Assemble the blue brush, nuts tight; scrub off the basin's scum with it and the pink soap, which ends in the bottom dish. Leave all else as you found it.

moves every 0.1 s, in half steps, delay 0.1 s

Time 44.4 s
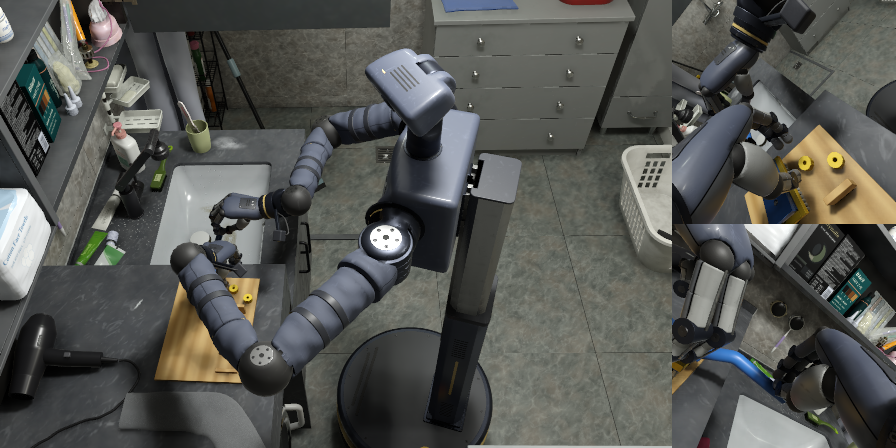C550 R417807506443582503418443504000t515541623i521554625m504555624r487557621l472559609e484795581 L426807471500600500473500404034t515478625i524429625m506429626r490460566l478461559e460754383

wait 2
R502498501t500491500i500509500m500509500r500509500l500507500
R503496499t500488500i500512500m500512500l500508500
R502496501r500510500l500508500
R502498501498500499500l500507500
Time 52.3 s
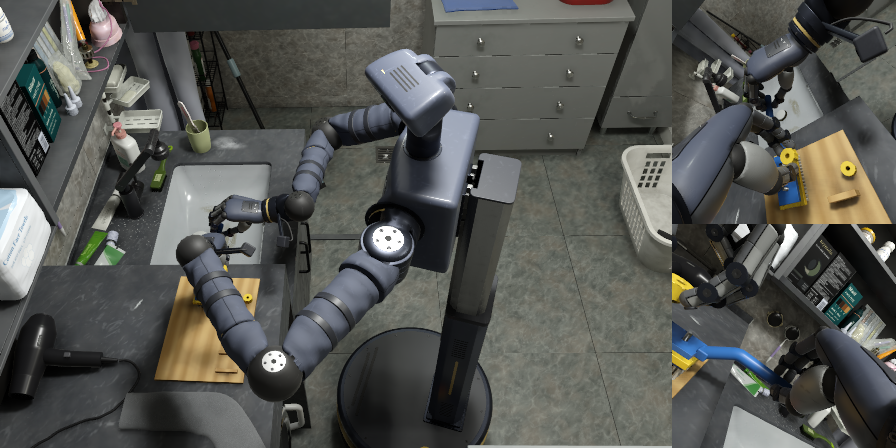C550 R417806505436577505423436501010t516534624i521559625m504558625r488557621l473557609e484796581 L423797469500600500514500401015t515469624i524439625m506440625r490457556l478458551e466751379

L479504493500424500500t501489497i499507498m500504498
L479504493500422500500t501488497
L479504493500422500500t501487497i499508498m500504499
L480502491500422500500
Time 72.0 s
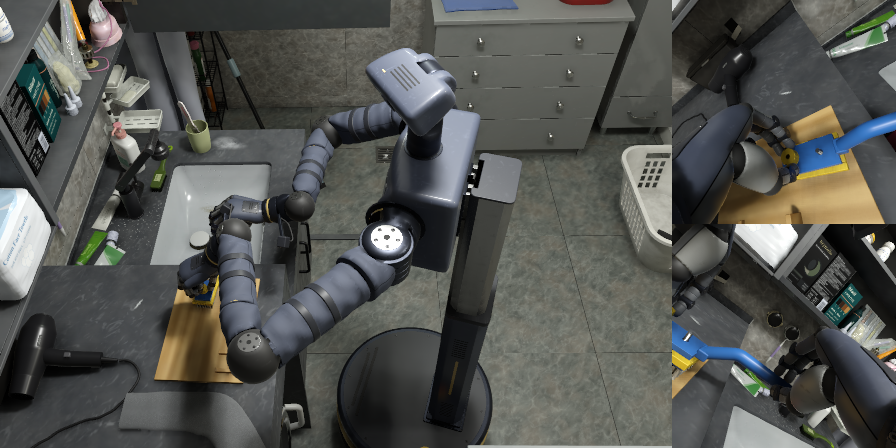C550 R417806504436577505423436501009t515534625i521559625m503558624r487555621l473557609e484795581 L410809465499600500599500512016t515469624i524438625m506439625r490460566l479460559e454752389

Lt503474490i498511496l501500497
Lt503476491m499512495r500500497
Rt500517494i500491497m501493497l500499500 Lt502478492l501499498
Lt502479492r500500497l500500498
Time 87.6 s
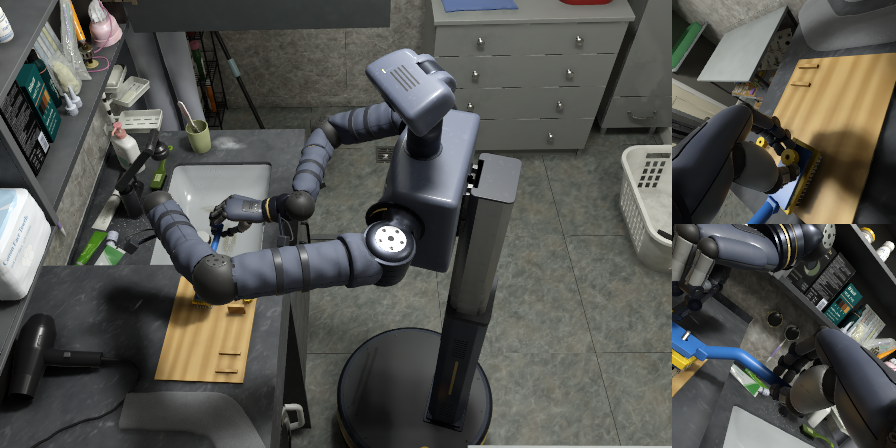C550 R417806505436577505423436501008t516534624i522558625m505557625r487554621l472556609e484795581 L410809464500600500426500568017t515470625i524439625m507438625r490457556l478458552e437742423

Rt499506498i499498499m499497498r500500501 Li500497500
Lt500501500i500498500r500502502l501501502
Li500499500m500499500r500502504l500501503
Rt501504499i500498500m500500501r500501499l500503500 L500496500500474500500r500501503l501502505
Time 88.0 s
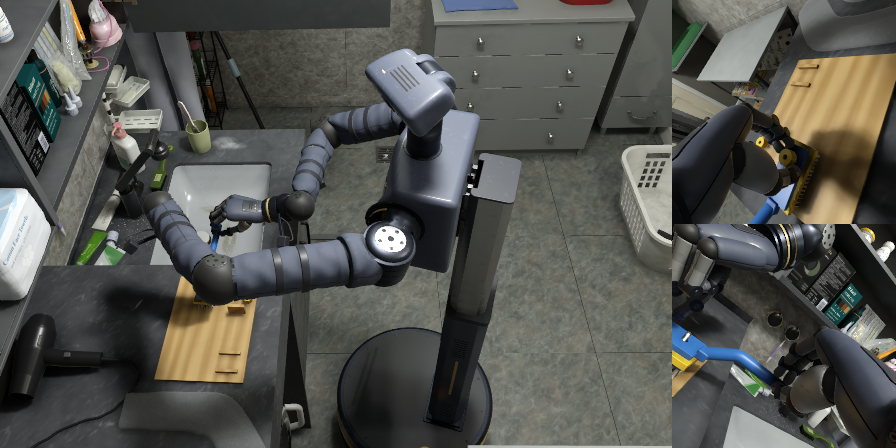C550 R417806505436577505423436501002t515539623i521557624m504555623r487555622l472556609e484795581 L410809464500600500426500567023t515473625i524435625m507435625r490458557l478459553e437742423

Ri500499500 L500490500500426500500r500501507e503506484
L500490500500392500500l500500503e510508465
Rt500502500i500499500 L501494498502380501500l500500502e517510445
Rt500503499i500498500m500499500 L501498498502380501500r500500502
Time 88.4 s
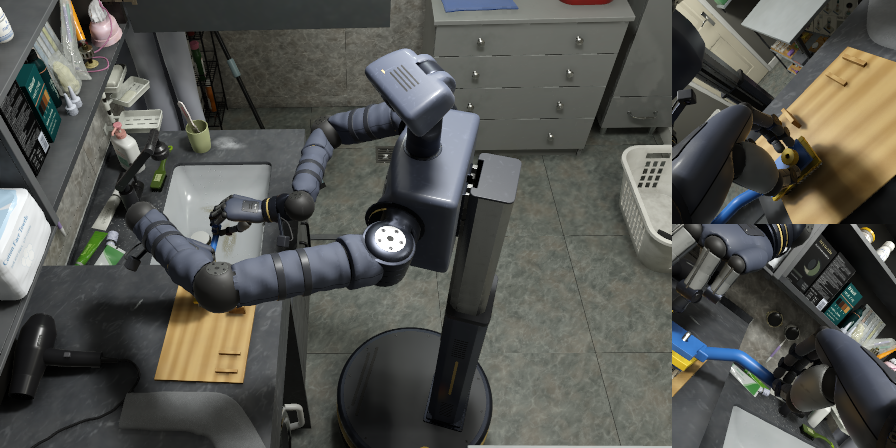C550 R417806505436577505423436501000t516541622i521556624m504555624r487555621l472558609e484795581 L410807465500600499402500517023t515473625i524435625m507434625r490460565l478460557e437743419

Rt500504499 L501498498503380499500e537506420
Rt500501500i500499500 L500498500503378499500l501500501
L500498500500378500500e558500408
L502498501500378500500
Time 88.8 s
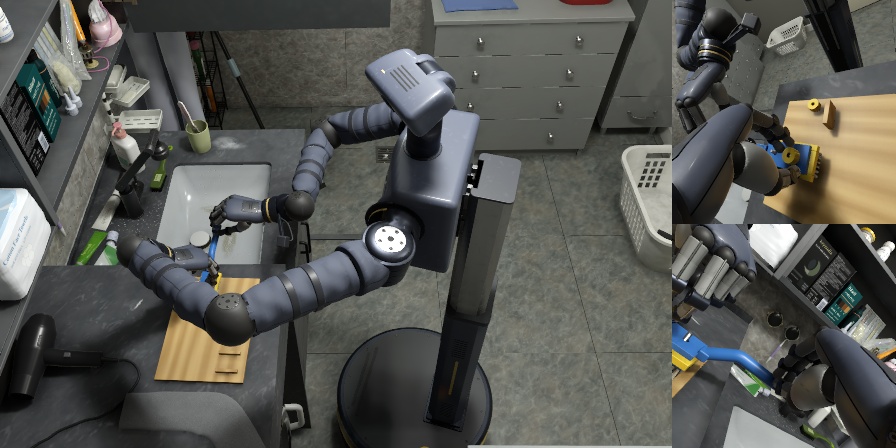C550 R417806505436577505423436501000t515543622i521555625m504555624r487556621l472559609e484795581 L410807464500600499425499434023t515473625i524435625m507434625r490460566l479460559e445745403

Rt500502499i500498499 L502498501502378501500l500501501e573498413
Rt500503499 L500498500504388501500
Rt500502499 L502498501504404501500e556494448
Rt500501500i500499500 L501498503502416501500
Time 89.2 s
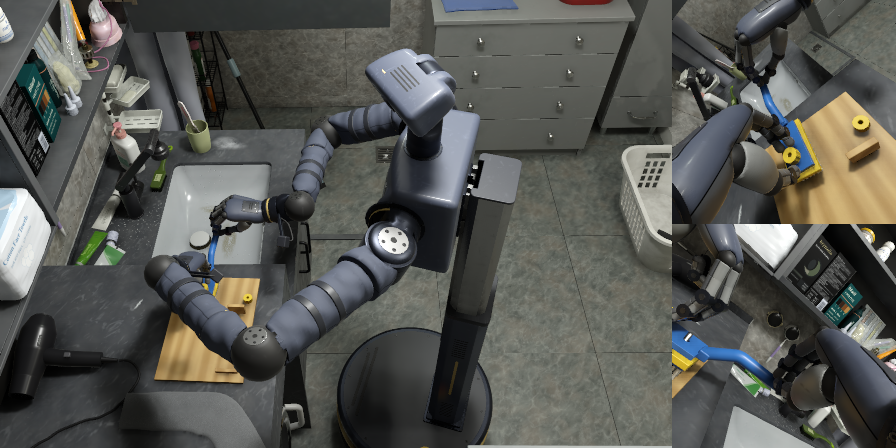C550 R417806505436577505423436501000t515543622i521555624m504554624r487556621l472559609e484795581 L410807464500600500499500400023t515473625i524435625m507434625r490460566l479461560e458744386

L501498503500422500500
L501500503500426500500
L502500501500428500500e515512488
Rt500499500i500499500 L502500501500428500500e508526490
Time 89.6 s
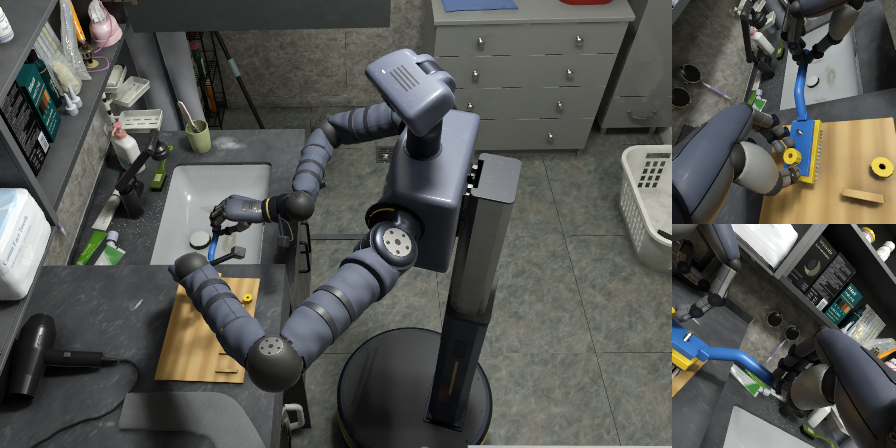C550 R417806505436577505423436501000t515543623i521555625m504554624r487556621l472559609e484795581 L411807465500600500553500415023t515473625i524435625m507434625r490460566l479461560e466743380

Rm500501501r500501500 L500500500500424500500e496526501
Rt500494502i500501501m500502501 L497500501499422502500e485524507
Rt500495502 L497502501499418502500e469530521
Ri500502500 L497504501500428500500e466526524
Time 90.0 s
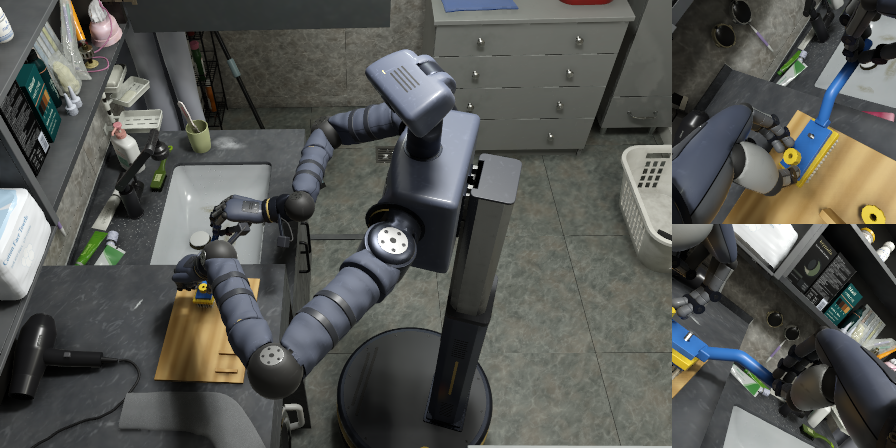C550 R417806505436577505423436501001t515540623i521555625m504556625r487556621l472559609e484796581 L411807465500600500590500456023t515473625i524435625m507434625r490460566l479461560e465748379

Ri500501500 L499502502500462500500
hold
hold
hold
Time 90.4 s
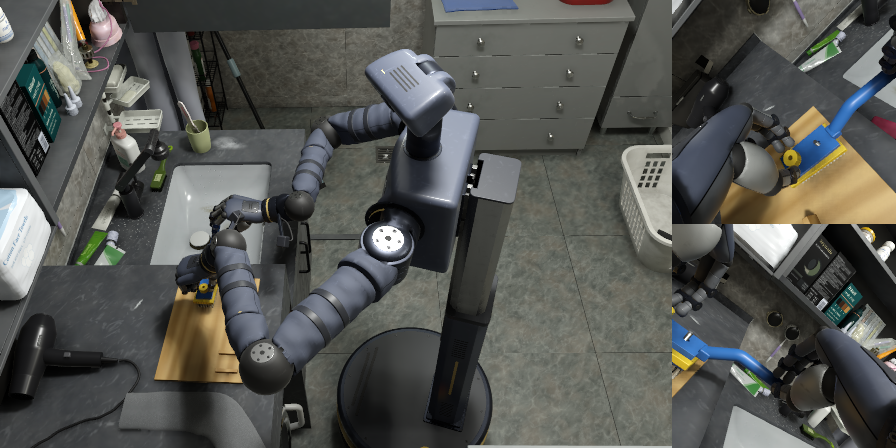C550 R417806505436577505423436501005t515537625i521557625m504556625r487556621l472559609e484795581 L410807465500600500598500479023t515473625i524435625m507434625r490460566l479461560e461751383

R502498501t500494500i500506500m500506500r500507500l500507500 L500500500500500500500
Rt500489500i500511500m500511500r500509500
Ri500510500r500509500l500507500
Rr500506500l500506500
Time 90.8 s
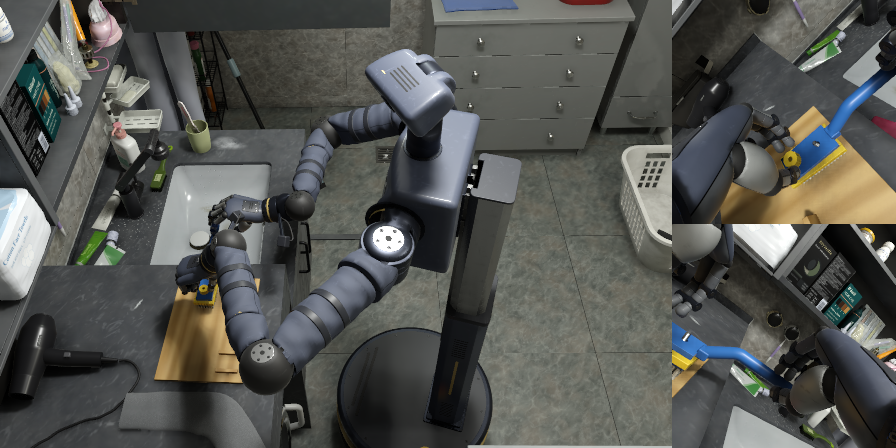C550 R417806505436577505423436501019t515530625i521564625m504564625r487563621l472564609e484795581 L410807465500600500598500479023t515473625i524435625m507434625r490460566l479461560e461751383

R497500501494500500500
R494502504487500500500l500503500
R492506506487502500500
R490508505490502499500
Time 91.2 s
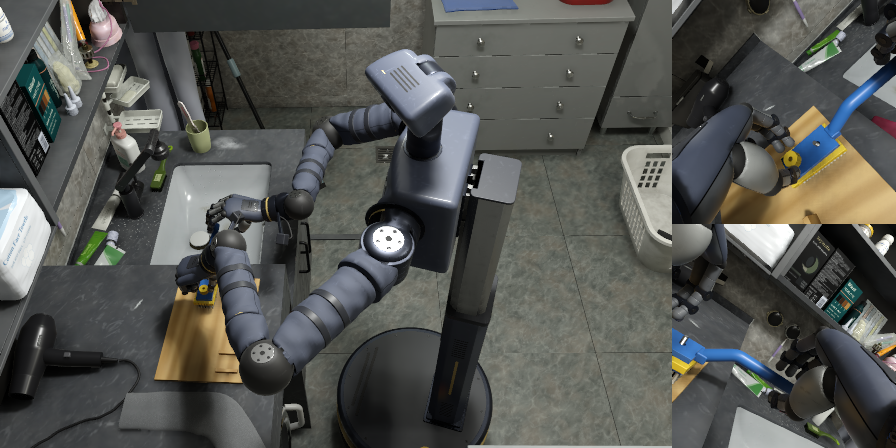C550 R416806505436577501423436504026t515526625i521567625m504567625r487568621l472569609e485796582 L410808465500600500598500479023t515473625i524435625m507434625r490460566l479461560e461751383

R489510502
R489512500
hold
hold
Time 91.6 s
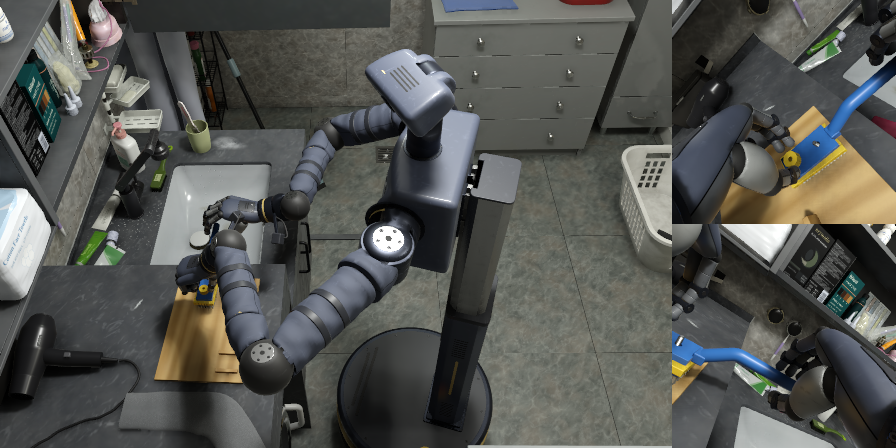C550 R414808505437577499423437507026t515526625i521567625m504567625r487568621l472569609e486798582 L410808465500600500598500479023t515473625i524435625m507434625r490460566l479461560e461751383

hold
Rt500506500i500495500m500495500r500496500l500495500
hold
Rt500506500i500494500m500495500r500496500l500494500
Rt500505500i500494500m500495500r500496500l500494500
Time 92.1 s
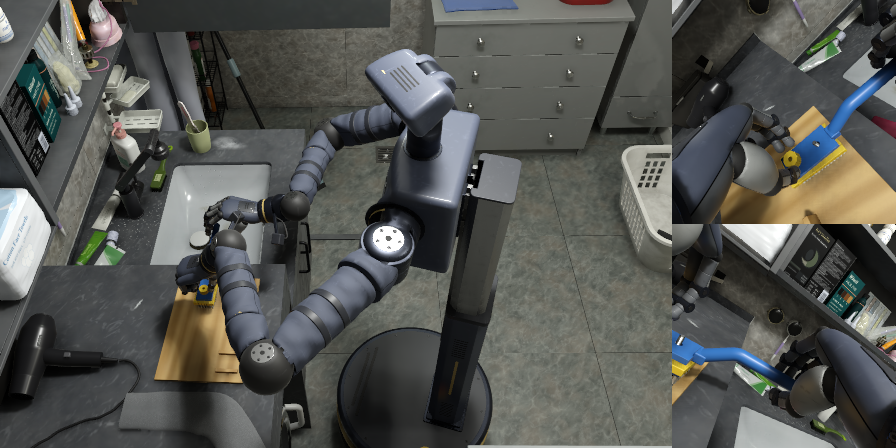C550 R414808505436577499423437507018t515531625i521563626m504563625r487564621l472565609e486798582 L410808465500600500598500479023t515473625i524435625m507434625r490460566l479461560e461751383

Rt500505500i500494500m500495500r500496500l500494500
Rt500505500i500494500m500495500r500496500l500494500
Rt500500499i500499500r500495500l501494500
Rt501508497i500496498m500499499r500493500
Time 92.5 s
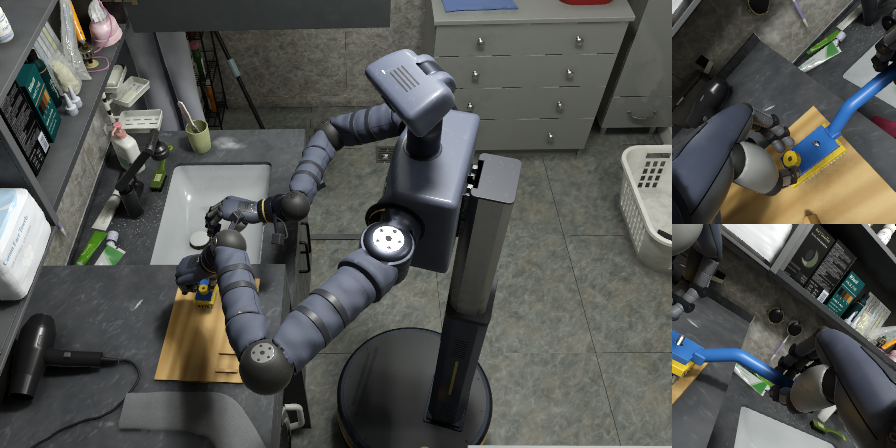C550 R414808505436577499423437507011t515533625i521559626m504559626r487560621l472558610e486798582 L410808465500600500598500479023t515473625i524435625m507434625r490460566l479461560e461751383

Rt502516494i499492497m500498498r500499500
Rt502522492i499490496m501497498r500498499
Rt502520493r501497499
Rt501511496m500497499
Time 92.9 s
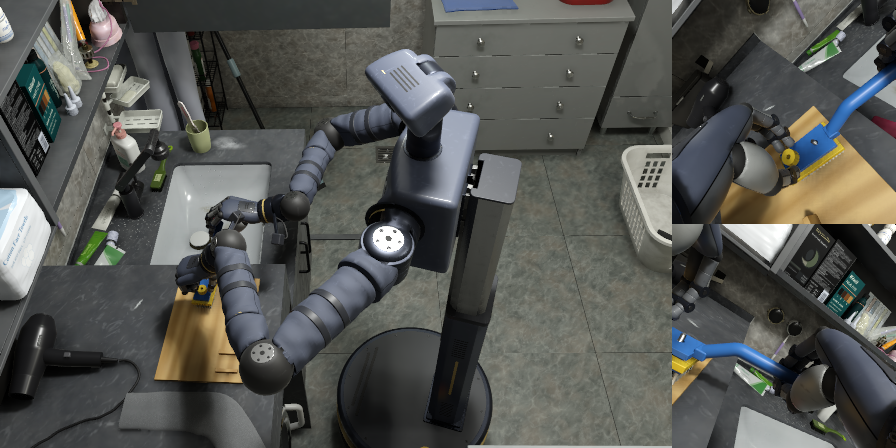C550 R414808505437577499423437507000t516544621i520554624m504556624r487557621l473555610e486798582 L410808465500600500598500479023t515473625i524435625m507434625r490460566l479461560e461751383

hold
Rr500499499
R500500500t501509497i500492498m500499500r500499499
R500502500
R500504500i500492497l500499500
R500506500t501510496i499490496m500498499l500498500
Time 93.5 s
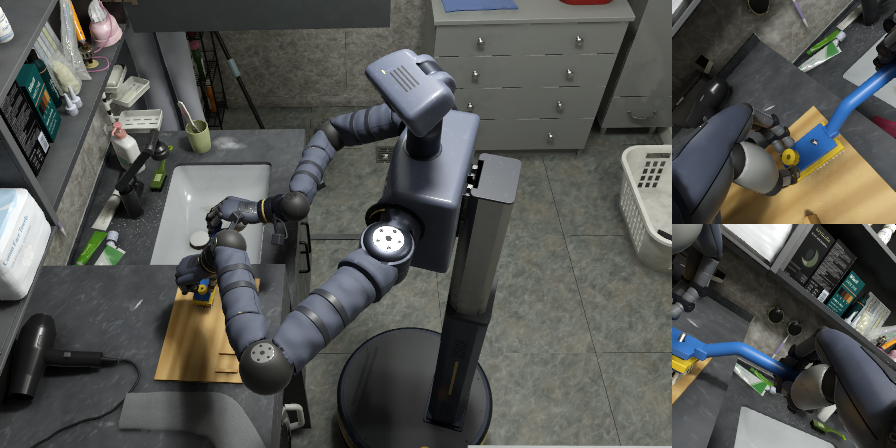C550 R414809505436577499423437507000t516545622i521555625m504554624r488554620l473555610e486798582 L410808465500600500598500479023t515473625i524435625m507434625r490460566l479461560e461751383

R502508501
R502508501i499491497
R500508500m500499500
R500506500
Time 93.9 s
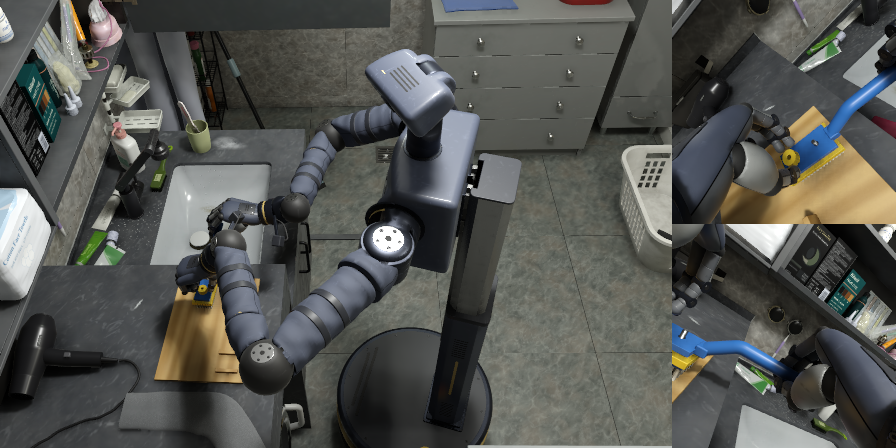C550 R414810505436577499423437507000t515545622i520555625m504553623r488554620l473553610e486799582 L410808465500600500598500479023t515473625i524435625m507434625r490460566l479461560e461751383

hold
hold
hold
L500500500500464500500
L497502501500434500500
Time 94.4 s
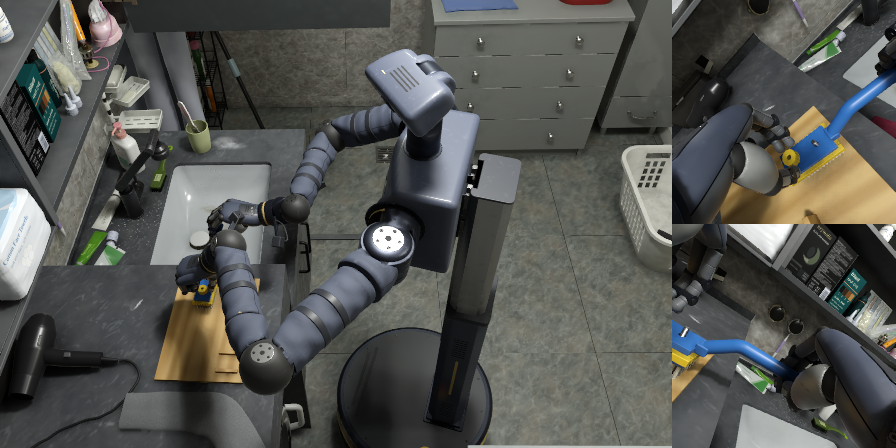C550 R414811505436577499423437507000t515545622i520555625m504553623r488554620l473553610e487799582 L410808465500600500598500479023t515473625i524435625m507434625r490460566l479461560e461751383

L497508503500448500500
L499514504t500495500i500504500m500504500
Lt500494500m500505500
Lt500494500i500505500m500505500
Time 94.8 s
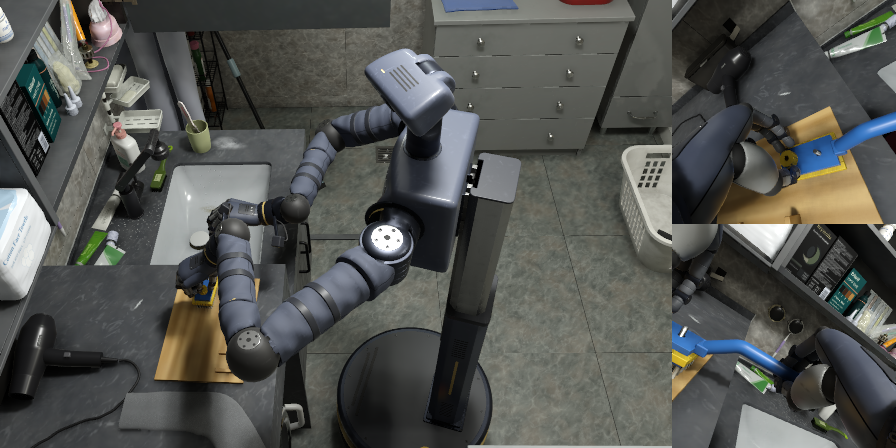C550 R414811506437577499423437507000t515545622i520555625m504553623r488554620l473553610e487799582 L410809465500600501599500511022t515472625i524435625m507435625r490460566l479461560e454752389

L501500498t500499500i500505500m500501500
Lt500500499i500505500
Li500505500
Li499505500
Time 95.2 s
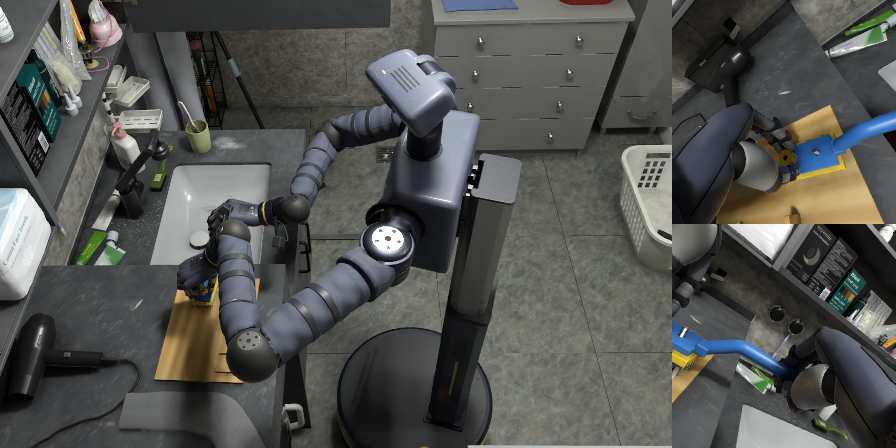C550 R414811505436577499423437507000t515545622i520555625m504553623r488554620l473553610e487799582 L410809465500600501599500511016t515470625i524441625m507437626r490460566l479461560e454752389

Lt500497500i499501500m500502500
Lt501484496i498505498m499507497r500500499l500500499
Lt503472490i497511495m499513494r500500497l501500497
L500500500498508499500t504464483i497517492m499517491
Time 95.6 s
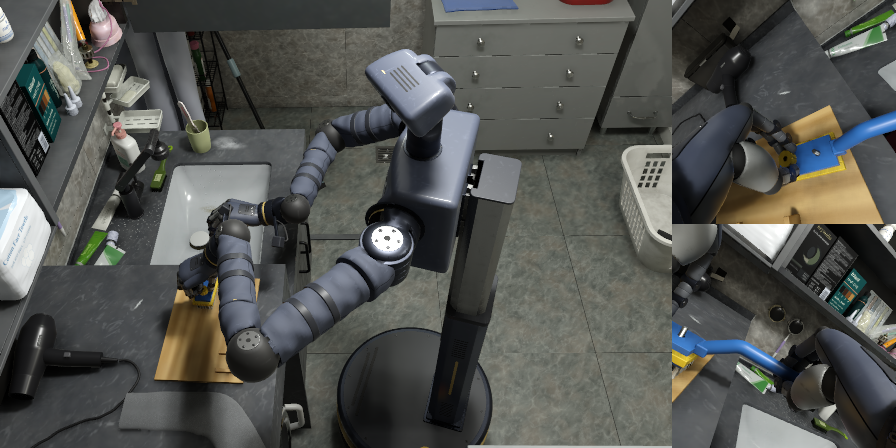C550 R414811505436577499423437507000t515545622i520555625m504553623r488554620l473553610e487799582 L410809465500600501599500511014t515470625i524443626m507438626r490460566l479461560e454752389

L500500500500546500500t503469486i497515493m499515493r500500497l501499497
L501500498500584500500t502477491i498511495m499512495r500500497l501499497
Re500500500 L503500497502596501500t502476490i497511495m499513494e558494450
L501500496502590501500t502473489i497515494m500514494r500500497l500500498
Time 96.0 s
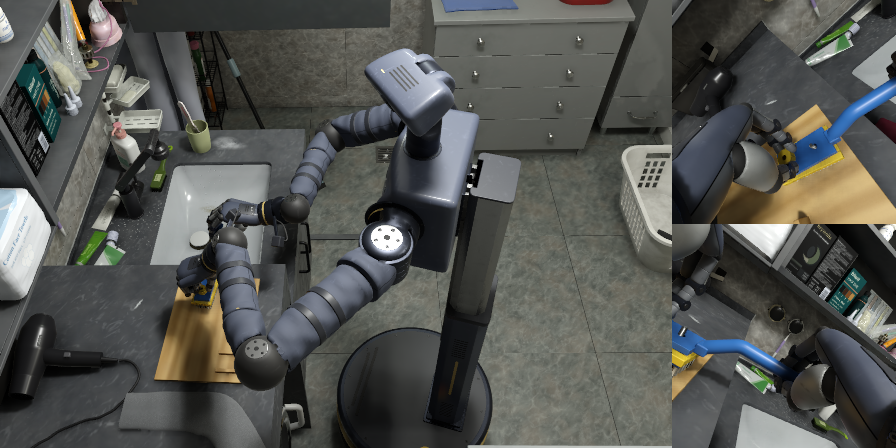C550 R414811505437577499423437507000t516545622i520555625m504553623r488554620l473553610e487799582 L410810465501600500598499480011t516467624i523444625m506439625r490460562l479460556e460753383

L500500500502584501500t502468485i496517492m499516492r500500497l500500498
L499500502502582501500m499516492l500500498
L497498501502580501500t501468485r499499498l500499498
L498498499502578501500m500515493r499499498
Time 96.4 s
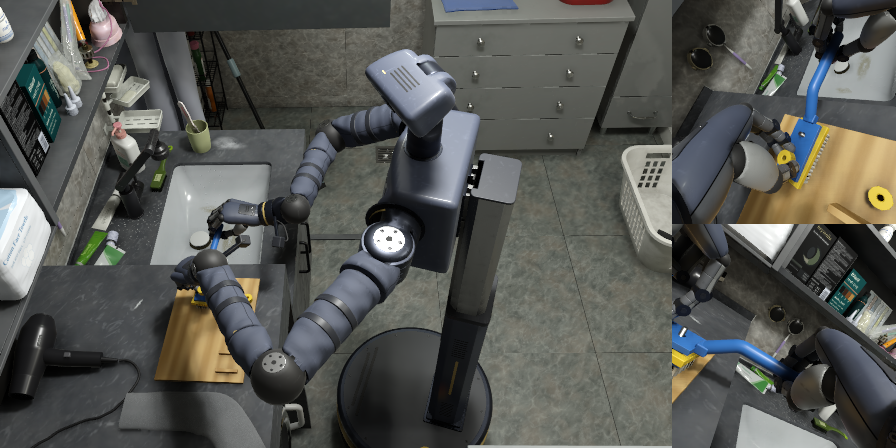C550 R414811505436577499423437507000t516545622i520555625m504553623r488554620l473553610e487799582 L411810465501600499567499426010t517467624i522443625m505440625r491460559l479460553e466752378

L498498499502578501500
L500498500502580501500t500468485i499518492r500499499l500499499
L499498502502562501500
Le486510510
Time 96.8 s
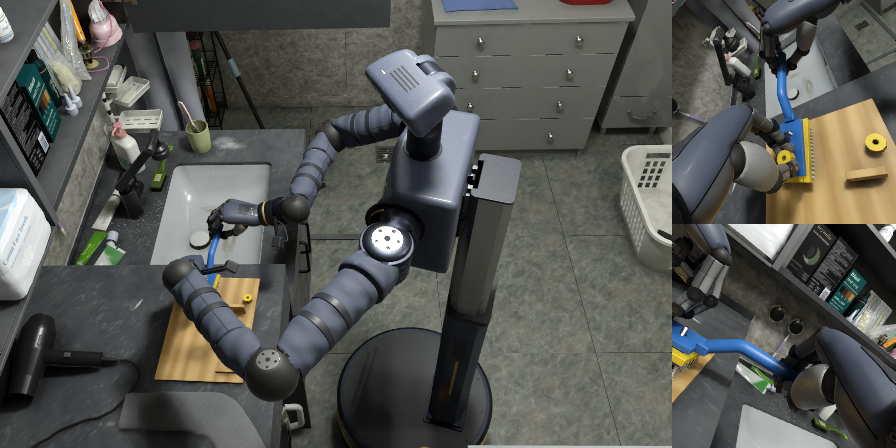C550 R414811505436577499423437507000t516545622i520555625m504553623r488554620l473553610e487799582 L410810464500600500516500401010t517467624i522443625m505440625r490459557l479459552e462753381

Lt499469486i497515493m500516492r500499499
L503498499500500500500i497511495
hold
hold
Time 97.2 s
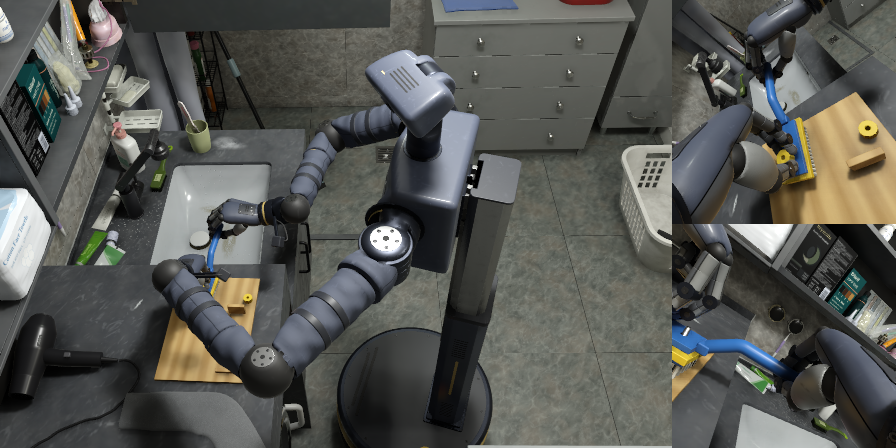C550 R414811505436577499423437507000t515545622i520555625m504553623r488554620l473553610e486799582 L410810465500600500503500400008t516466624i524447624m504439625r490458556l478458551e461754383

L499500502500508500500m501518491r500499500
L499500502498546499500
L500500500497588501500
Rt502510496 L499502502500612500500
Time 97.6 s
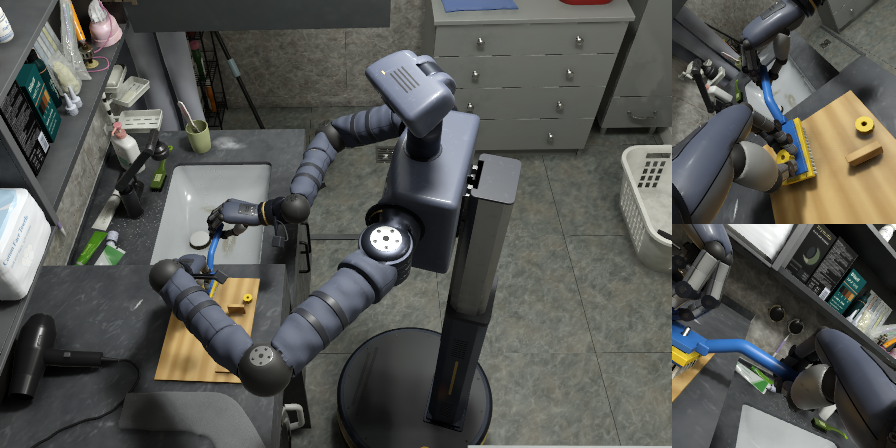C550 R414811505436577499423437507000t515545622i520555625m504553623r488554620l473553610e486799582 L410809464500600500490500401008t515466624i524447624m506438625r490457556l478458551e459755385

L501500503501618498500e430502584
L501500503500620500500
Rt502510496i500491497 L501498503500614500500
L504500501498576499500
